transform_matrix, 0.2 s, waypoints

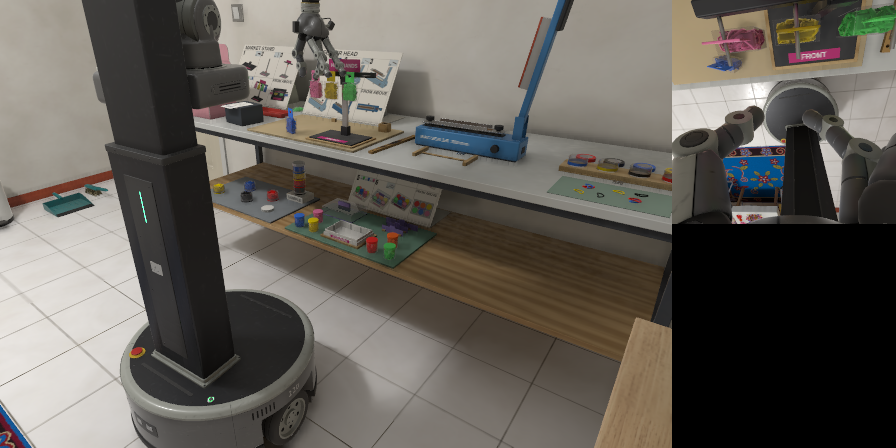R 502 -15 1023, -1 6 -100, -24 -97 -6, 44, tips 0 -35 176, 30 127 155, 0 32 178, -30 126 155. Base. Camera -726 -960 1211, 74 51 -43, 56 -83 -2
matrix: 0.971 -0.237 -0.008 0.502 -0.237 -0.970 0.062 -0.015 -0.023 -0.058 -0.998 1.023; gripper: 0.044; thumb: 0.000 -0.035 0.176; index: 0.030 0.127 0.155; middle: 0.000 0.032 0.178; ring: -0.030 0.126 0.155
base: 0.000 0.000 0.000

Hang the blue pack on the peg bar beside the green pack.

matrix: 0.949 -0.314 0.038 0.486 -0.316 -0.946 0.075 0.037 0.012 -0.084 -0.996 0.993
